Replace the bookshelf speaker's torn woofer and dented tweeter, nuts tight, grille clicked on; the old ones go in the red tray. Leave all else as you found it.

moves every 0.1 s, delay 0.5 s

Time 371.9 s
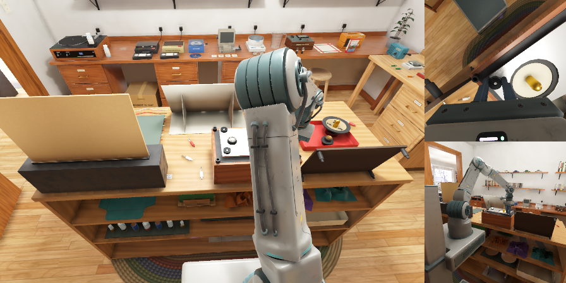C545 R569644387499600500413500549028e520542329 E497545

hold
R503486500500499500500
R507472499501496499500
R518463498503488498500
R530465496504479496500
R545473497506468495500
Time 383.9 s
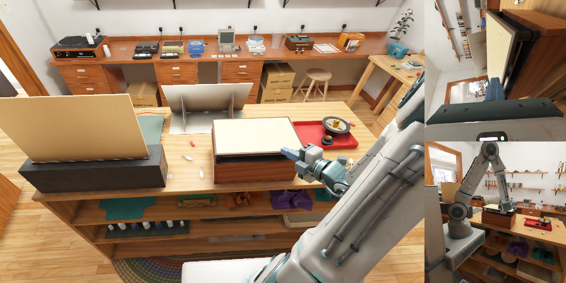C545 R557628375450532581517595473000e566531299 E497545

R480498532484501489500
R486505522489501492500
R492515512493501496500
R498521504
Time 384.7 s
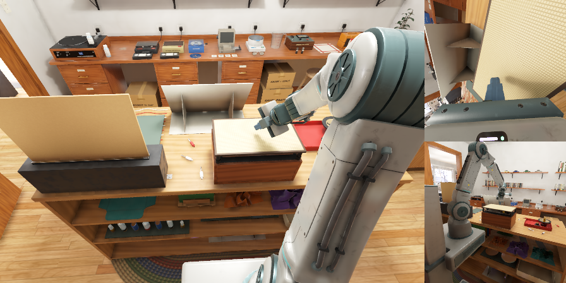C545 R539628401469580551542560432000e544526303 E497545

hold
hold
R500507499
R500511499
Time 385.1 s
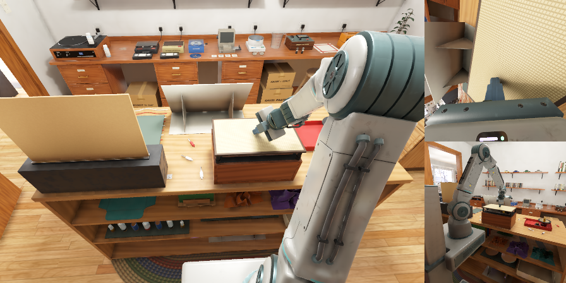C545 R538634402469581550542559431000e545529308 E497545

R500514499
R500517499
R500517499498500499500
hold
hold
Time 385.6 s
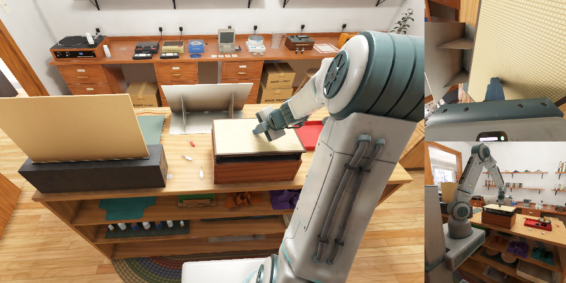C545 R538635402469580550542559431000e545529308 E497545

R500503499
R500488499497500499540
R500467498498500499540
R502448496500500500540
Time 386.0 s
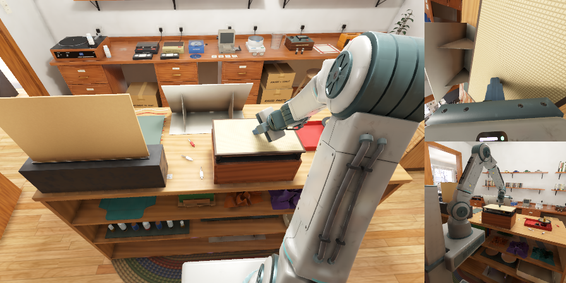C544 R538635403469580552542561432000e546529309 E497545

R505443492500500500540
R508447490500500500534
R507456489
R506467490
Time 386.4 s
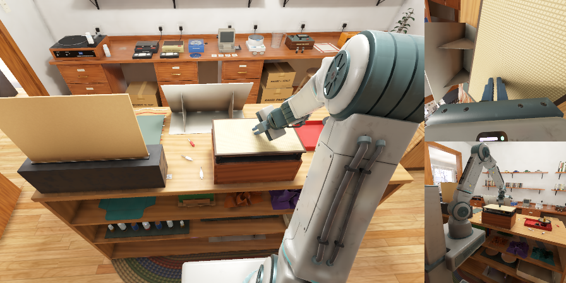C545 R538632401469581550542559431022e545528306 E497545

R504482494
hold
hold
hold
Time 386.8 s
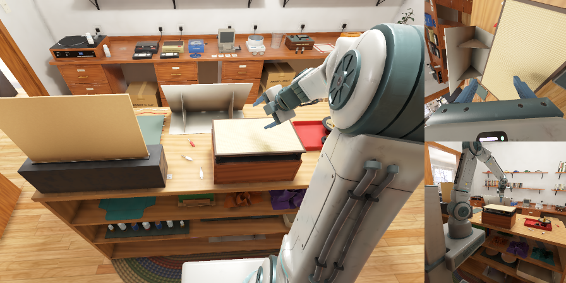C545 R540611398469581550542559431081e539523295 E497545

hold
hold
hold
hold
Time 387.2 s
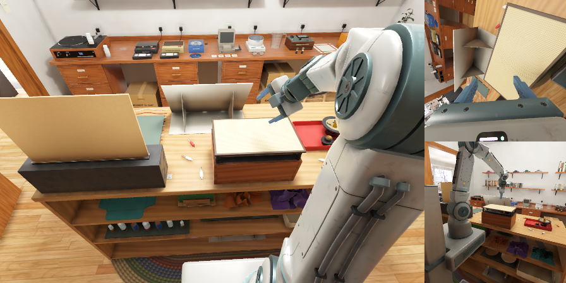C545 R542604396469581550542559431081e538521289 E497545

hold
hold
hold
hold
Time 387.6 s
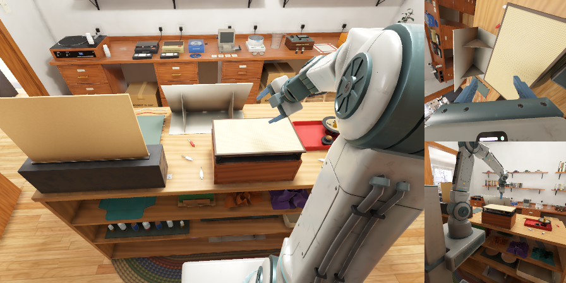C545 R542604396469581550542559431081e538522289 E497545

hold
hold
hold
hold
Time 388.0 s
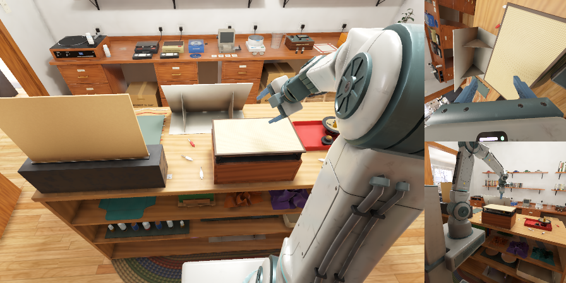C545 R542604396469581550542559431081e538522289 E497545

done
